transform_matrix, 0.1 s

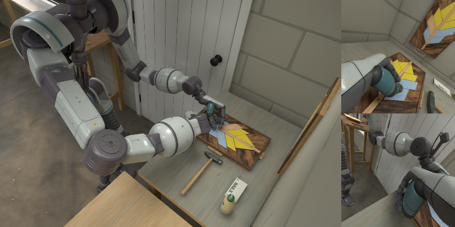R 524 64 880, -16 5 -99, -33 94 10, 0, tips 23 47 132, 28 68 135, 9 55 81. L 667 138 911, 41 -72 -56, -83 -55 10, 0, tips 22 -44 153, 24 -72 155, 8 -54 93. Base. Camera 787 -750 1897, -27 63 -73, 90 43 3
right matrix: -0.930 -0.329 -0.161 0.524 -0.341 0.939 0.050 0.064 0.135 0.101 -0.986 0.880; gripper: 0.000; thumb: 0.023 0.047 0.132; index: 0.028 0.068 0.135; middle: 0.009 0.055 0.081
left matrix: 0.375 -0.830 0.412 0.667 -0.422 -0.549 -0.722 0.138 0.826 0.097 -0.556 0.911; gripper: 0.000; thumb: 0.022 -0.044 0.153; index: 0.024 -0.072 0.155; middle: 0.008 -0.054 0.093
base: 0.000 0.000 0.000

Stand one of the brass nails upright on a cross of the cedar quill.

right matrix: -0.931 -0.329 -0.162 0.525 -0.340 0.939 0.050 0.064 0.135 0.102 -0.986 0.879; gripper: 0.006; thumb: 0.024 0.037 0.133; index: 0.027 0.075 0.135; middle: 0.009 0.055 0.088
left matrix: 0.375 -0.830 0.412 0.668 -0.422 -0.549 -0.722 0.138 0.826 0.097 -0.556 0.911; thumb: 0.022 -0.043 0.153; index: 0.024 -0.073 0.155; middle: 0.009 -0.054 0.093
